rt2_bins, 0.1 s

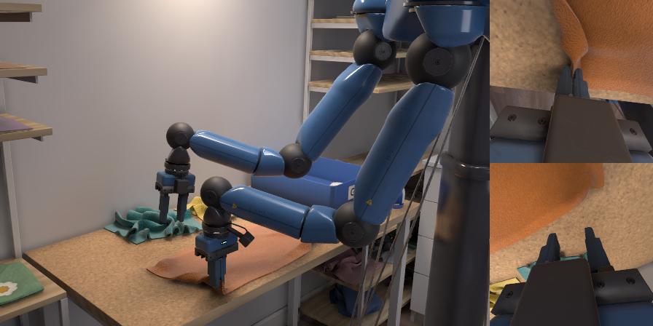R 621 -140 118, 12 7 -99, 86 50 14, 40. L 492 52 28, 0 0 -100, -74 -67 0, 5. Base. Camera 455 1153 615, -2 -97 -26, -100 2 1

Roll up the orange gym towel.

0 128 128 128 128 128 128 146 129 125 128 128 128 125 255 128 125 131
